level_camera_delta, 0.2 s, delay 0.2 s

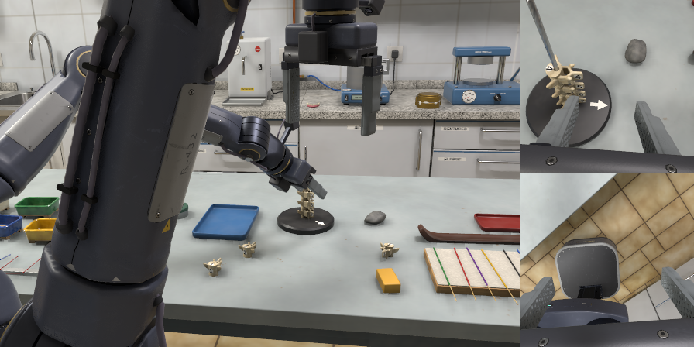R 86 141 639, 0 100 0, 74 0 -68, 110. L 102 391 1042, 56 67 49, 66 0 -75, 57. Camera 506, -1 32 95, 100 3 0

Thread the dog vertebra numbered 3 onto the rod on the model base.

R501500500500500500500 L573523443499499501500
